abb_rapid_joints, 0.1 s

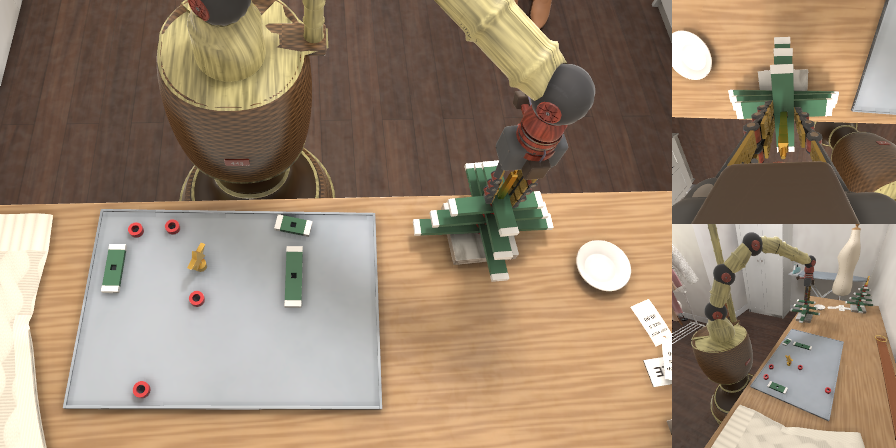R joints -50 25 16 70 0 68 45, 468 525 175, 1 0 -100, 9 -100 0, 31. Torso joints 148. Base. Camera 954 174 1080, -43 5 -90, 3 100 4
MoveAbsJ [-50.2,25.4,16.2,70.1,-0.3,67.7,45.3], vmax, fine, tool0;
g_MoveTo 31.2;
Set_torso [147.7];
Set_base [0.0,0.0,0.0];

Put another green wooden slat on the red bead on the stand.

MoveAbsJ [-50.0,25.4,16.1,70.0,-0.3,67.8,45.1], vmax, fine, tool0;
g_MoveTo 43.4;
Set_base [0.0,0.1,0.0];
